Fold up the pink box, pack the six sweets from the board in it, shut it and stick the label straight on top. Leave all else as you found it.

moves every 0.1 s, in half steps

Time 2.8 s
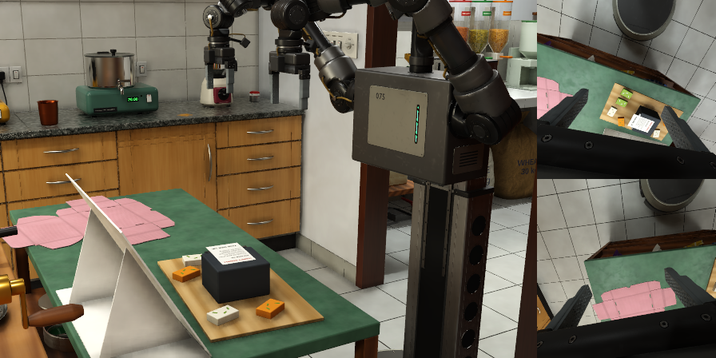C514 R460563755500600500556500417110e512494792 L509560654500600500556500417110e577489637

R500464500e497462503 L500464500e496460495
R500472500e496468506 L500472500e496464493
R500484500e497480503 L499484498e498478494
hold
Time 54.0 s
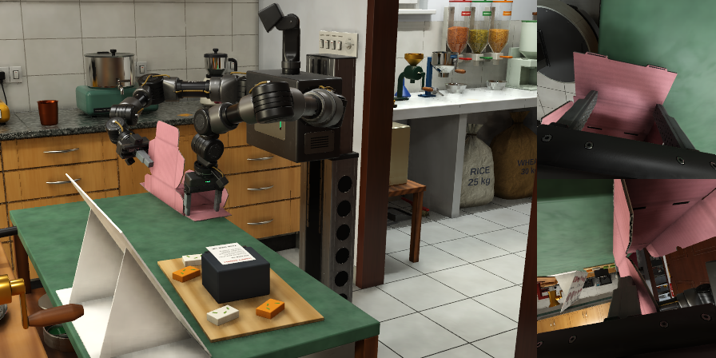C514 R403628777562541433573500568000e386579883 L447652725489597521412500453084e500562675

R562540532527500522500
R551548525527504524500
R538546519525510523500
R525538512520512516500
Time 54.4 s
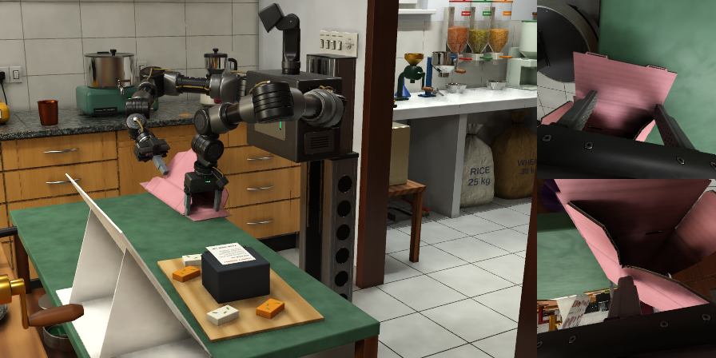C514 R413637782550562440576501565000e387573885 L447652725489597521412500453084e500562675

R516528509515510512500
R510522505
R505516502
R490502495498496494500e499500496
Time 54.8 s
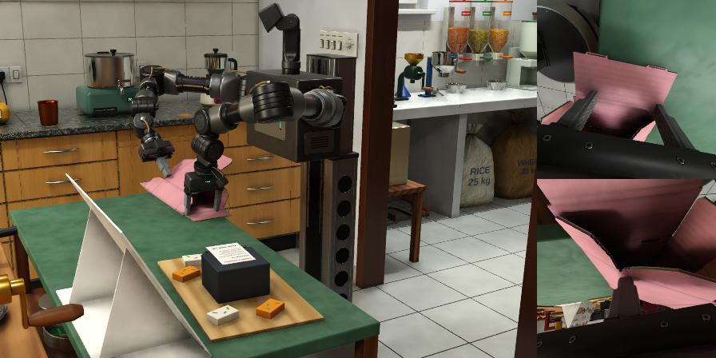C514 R414639783546566441578501562000e387572885 L447652725489597521412500453084e500562675

R471488484492492488500e499504490
R448478471484488484500
R433474464481486483500
R417480461485490488500
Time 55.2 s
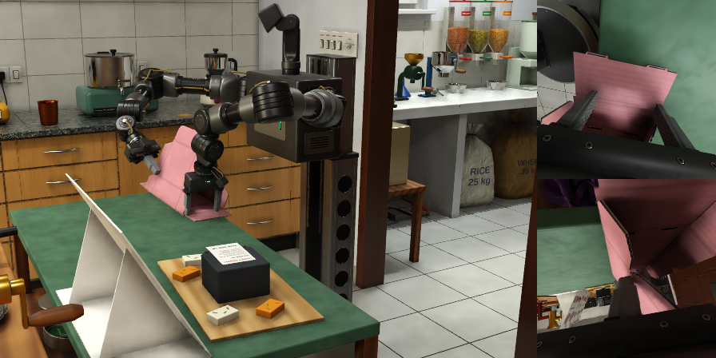C514 R406635779556556439574500568000e386574881 L447652725489597521412500453084e500562675

R409490464
R437496477
R473498490
hold
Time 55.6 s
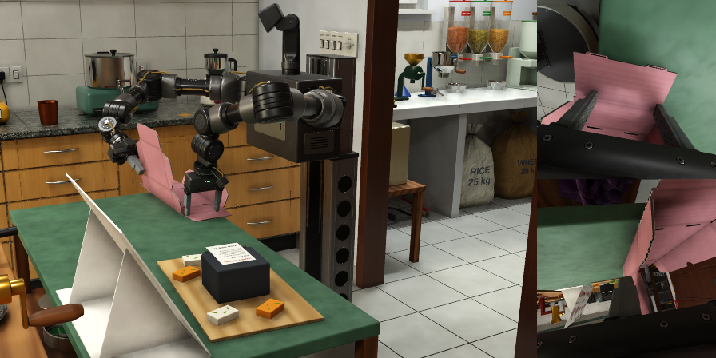C514 R394634774559553438572500569000e386575874 L447652725489597521412500453084e500562675

hold
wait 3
R497502497
R497504497
hold
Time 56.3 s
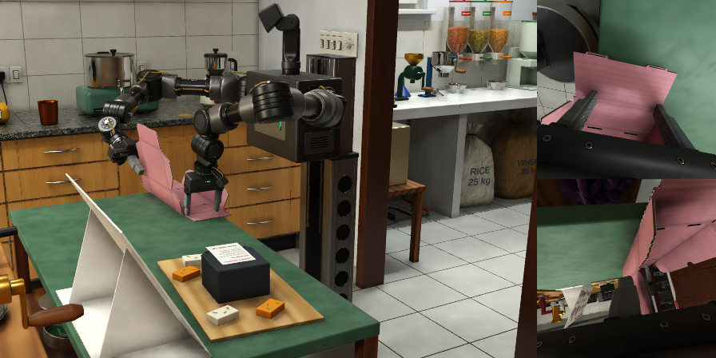C514 R394634774558553438573500569000e386575874 L447652725489597521412500453084e500562675

hold
hold
R477490514513506508540
R455478530525512519540
R443470539532514525540e511412501
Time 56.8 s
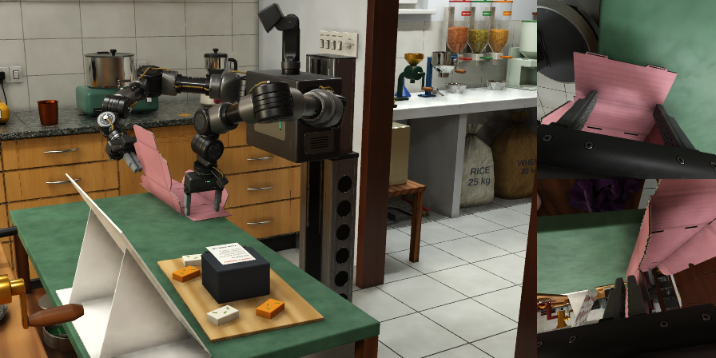C514 R389632777553561441575499566013e386569875 L447652725489597521412500453084e500562675

R450476540531512523540e514414497
R476494540531512523540e515430499
R507516540533514522540
R534534533533514522540
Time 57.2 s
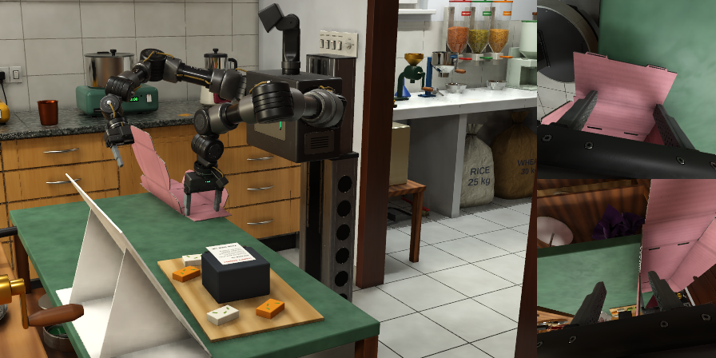C514 R384629785538578451581498559064e389555875 L447652725489597521412500453084e500562675

R545542525531512523539
R548546522529510522500
R545548520525510519500
R535556515517506511500
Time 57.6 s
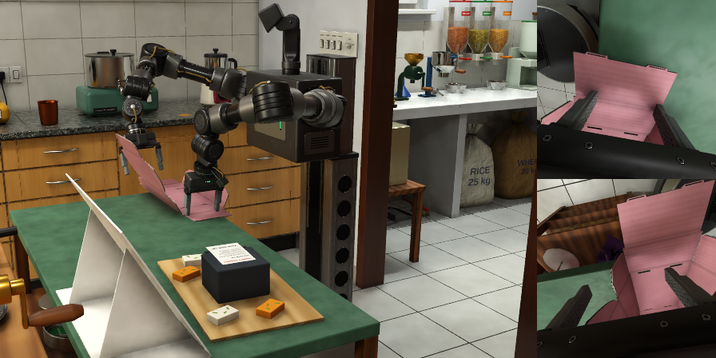C514 R394639791519593467586500550110e390550871 L447652725489597521412500453084e500562675

R527558510508502504500
R534538512e496514499
R544512517500500500495e501498508
R544496523e502490518
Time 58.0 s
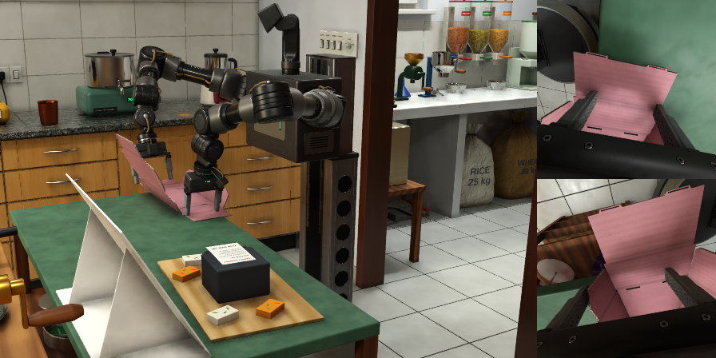C514 R400647793517594470587500550110e389553870 L447652725489597521412500453084e500562675

R538494525500500500480
R536494511
R537492491501500497484
R537492472
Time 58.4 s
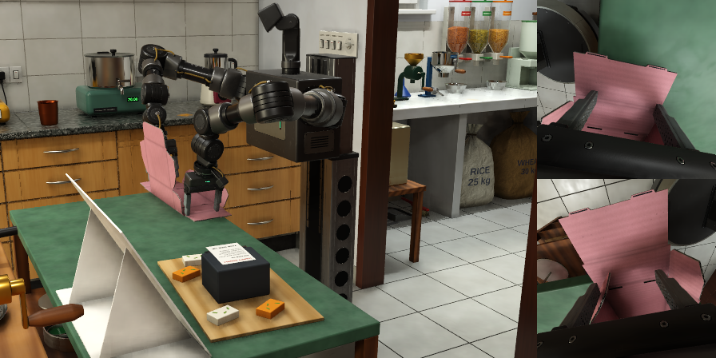C514 R409645796516594470587501549076e389551872 L447652725489597521412500453084e500562675

R534494463500498500494
R529498460500498500500
R524502460
R514504459
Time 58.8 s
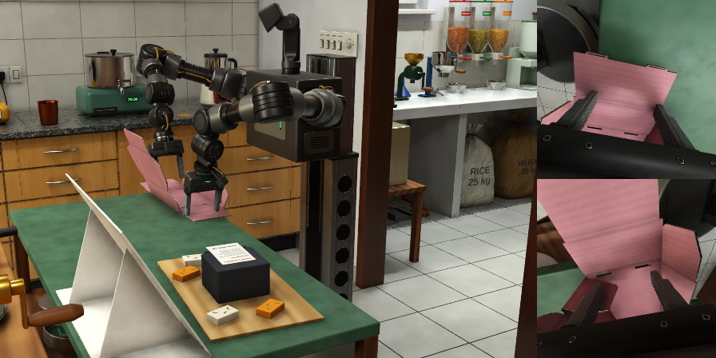C514 R416644789517594470587500550070e390551863 L447652725489597521412500453084e500562675

R503504461e505498465
R496504465
R492506471
R491506480
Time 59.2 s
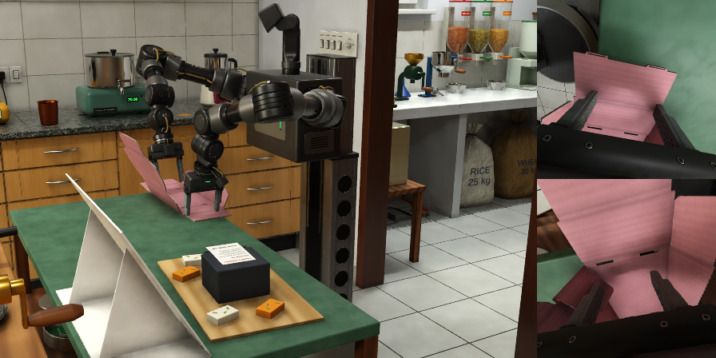C514 R416645782517594470587500550070e391551856 L447652725489597521412500453084e500562675

R492502490
R500490513
R505474532
R496456544
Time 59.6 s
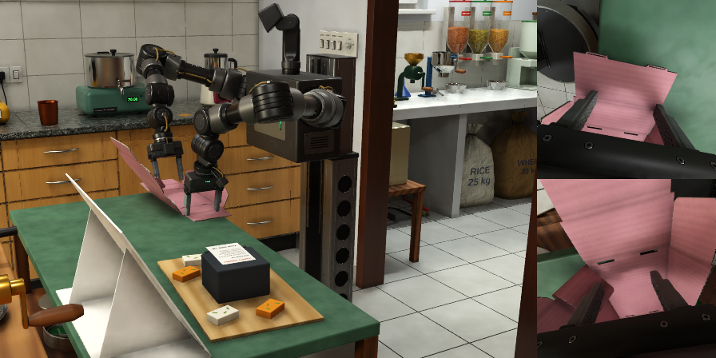C514 R416643784517594470587500550070e391550859 L447652725489597521412500453084e500562675

R486446545500500500460
R503452546500496500460
R532466550502490499460e509468545
R551486556502488499460e507478540
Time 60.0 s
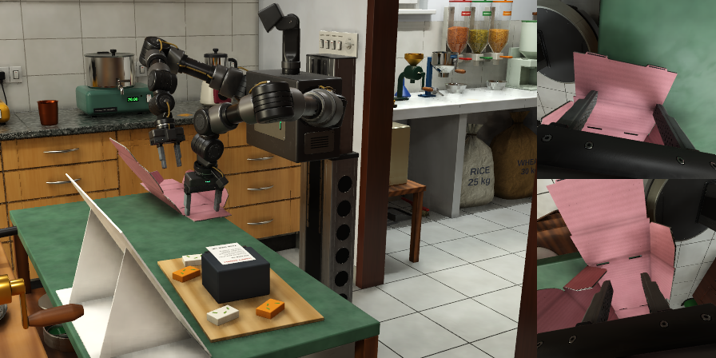C514 R417633794517594471585501552036e392543870 L447652725489597521412500453084e500562675

R558500563501488497464e507488538
R561508566499488498500e503500539
R559508562500488500500
R543510546500490500500
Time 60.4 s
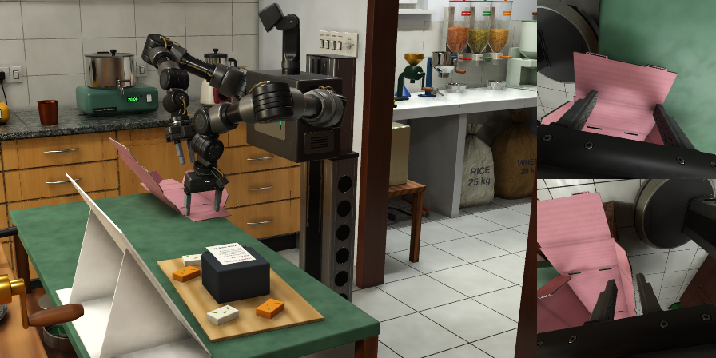C514 R430634807520594472581501559030e393542878 L447652725489597521412500453084e500562675

R527512529502494499500
R517514518501496497500
R518514515501494497500e501500497
R524516513501492497500e522446471
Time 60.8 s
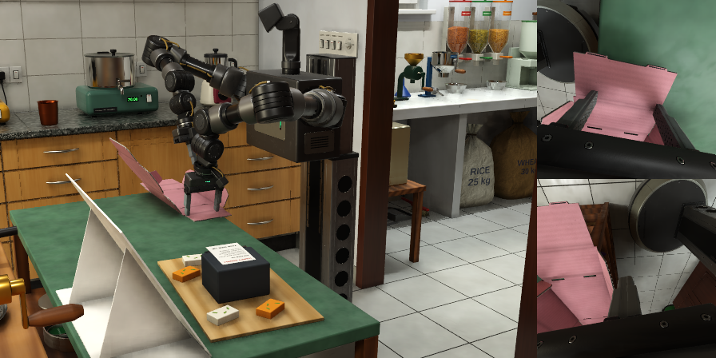C514 R434636812521594473578500562000e393543880 L447652725489597521412500453084e500562675

R517516513e548398443
R504536511501500502500e524450452
R495562504e478542474
R483556493500510500500e463574496
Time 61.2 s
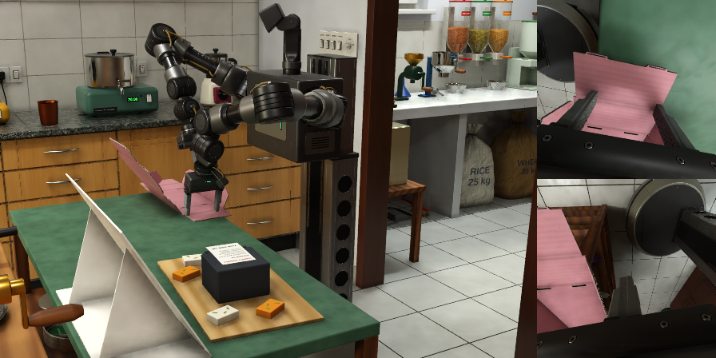C514 R437644814522594474577500564000e396536871 L447652725488597522412500453084e499562675

R468524479499518498500e477550512
R464500470500524500500e487530517
R464496468500524500500e490524514
R458496476500516500500e492526520
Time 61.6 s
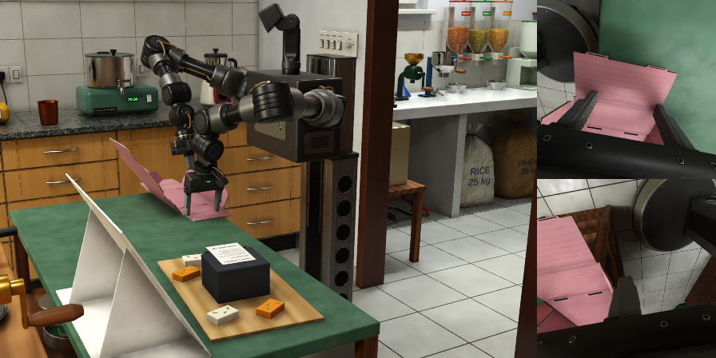C514 R432647810519594471584500554000e392545873 L447652725489597521412500453084e500562675

R453494480e491526524
R458494470e492524507
R470492455e495512480
R485494444
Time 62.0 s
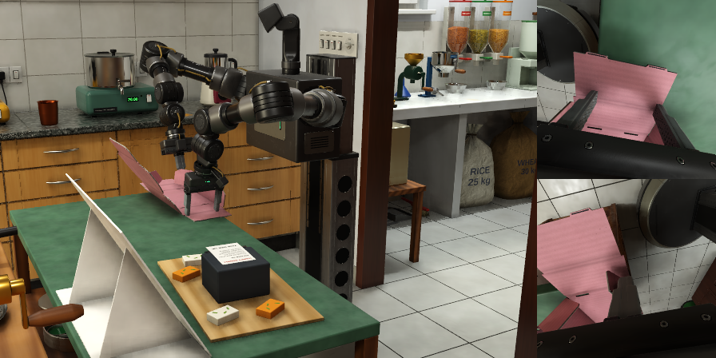C514 R422645804518594470587500550000e390549875 L447652725489597521412500453084e500562675

R494494439
R497498442
R498500446
R511504458
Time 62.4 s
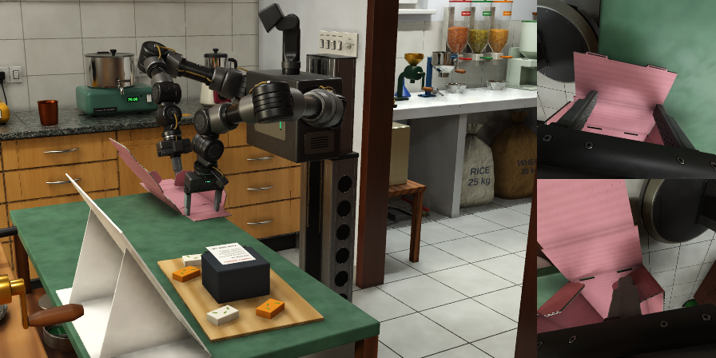C514 R422644792517594471587500550000e391549864 L447652725489597521412500453084e500562675

R522506471
R528506484
R526506491
R520504495
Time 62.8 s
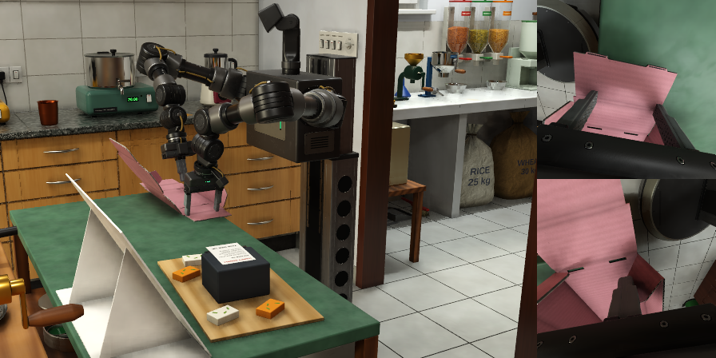C514 R426645789517594470587500550000e391549858 L447652725489597521412500453084e500562675

R512502498
R491492503
R468476511e504478530 L500512500
R464458525 L500488500
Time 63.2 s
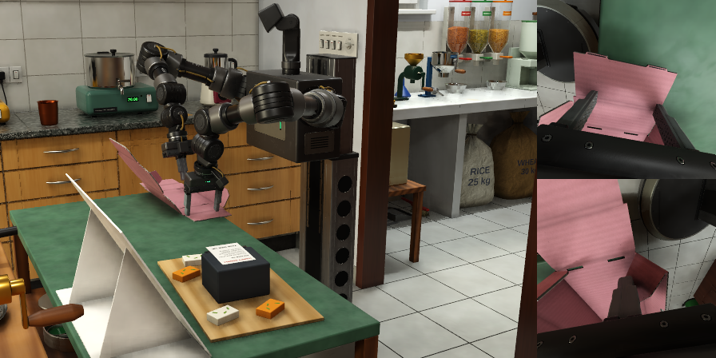C514 R426643789517594470587500550000e391548860 L447652725489597521412500453084e500562675

R474446536 L500458500
R489442529 L500420500
R496446514 L503404501e522434507
R501466502 L500430500
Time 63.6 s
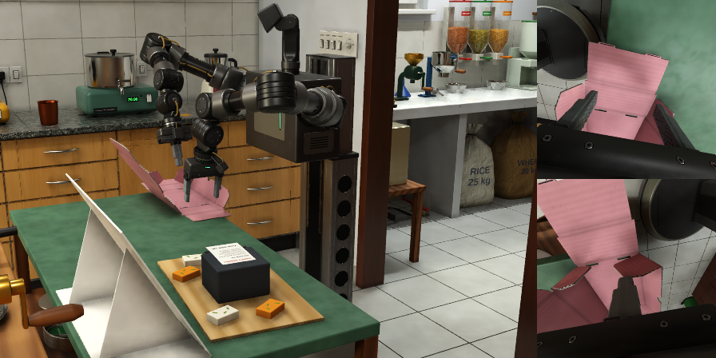C514 R422632795517594470587500550000e394540870 L447639726488597521412500453084e503553676

L499472498
R499500498
hold
hold
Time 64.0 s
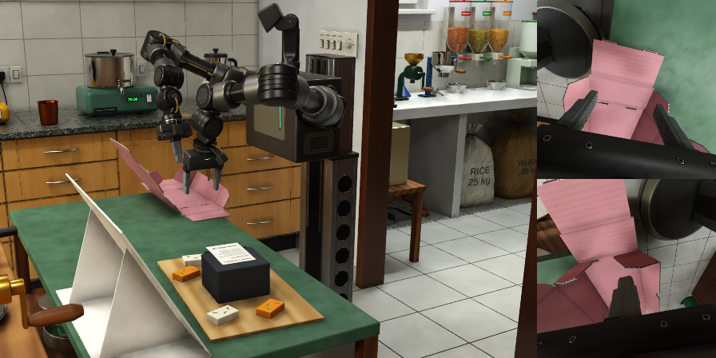C514 R422630794517594470587500550000e394539870 L447636725489597521412500453084e504550676

hold
hold
R501500502
hold
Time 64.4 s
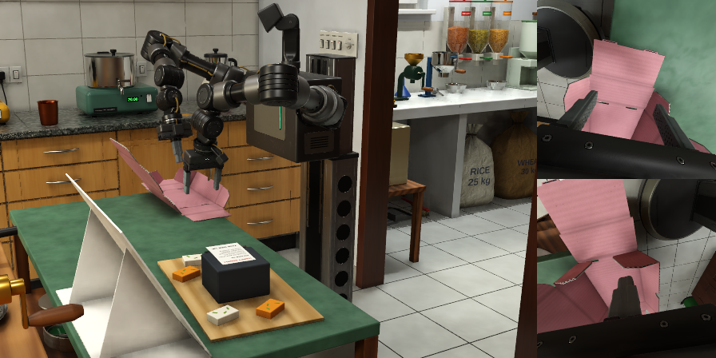C514 R422630795517594470587500550000e394539870 L447635725488597521412500453084e504550676

hold
hold
B496500500
B485500500
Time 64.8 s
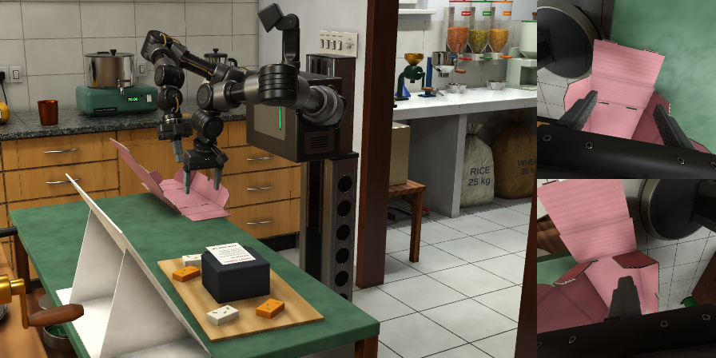C514 R423630795517594470587500550000e395539871 L447636725489597521412500453084e504550676

B469500500
B456500500
B450500500
B452500500
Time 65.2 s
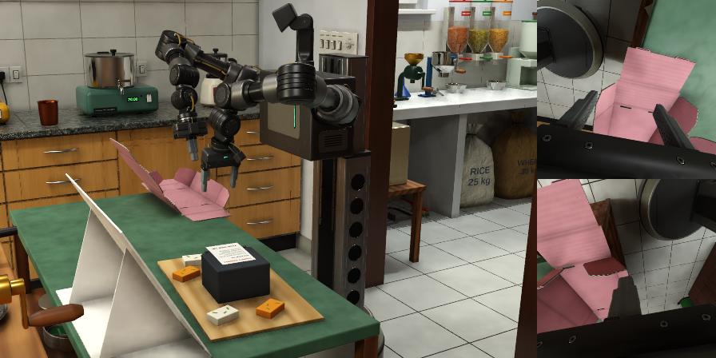C514 R438630803517594470587500550000e409539879 L462635734489597521412500453084e518550685

B463500500
B478500500
hold
hold
